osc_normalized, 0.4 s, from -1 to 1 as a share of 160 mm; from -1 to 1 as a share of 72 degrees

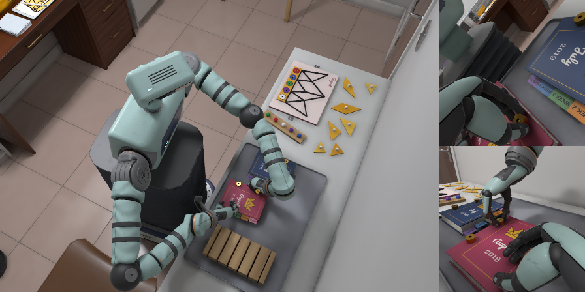R 374 -126 47, -15 69 -71, 97 22 1, 22, tips 13 22 104, 20 57 105, 6 57 105. L 469 -36 46, 0 0 -100, 97 -24 0, 11, tips 13 -26 104, 20 -49 105, 6 -50 105. Base. Camera 547 -639 1438, -18 46 -87, 94 33 -2

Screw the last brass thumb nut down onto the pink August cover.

[0.000, 0.000, 0.000, 0.000, 0.000, 0.000, 0.40, 0.000, 0.000, 0.000, 0.000, 0.000, 0.000, 0.000, 0.000, 0.000, 0.002, -0.002, -0.002, 0.000, 0.000, 0.000, 0.54, -0.002, 0.046, 0.006, 0.003, -0.039, 0.003, 0.000, -0.036, 0.002, 0.000, 0.000, 0.000]
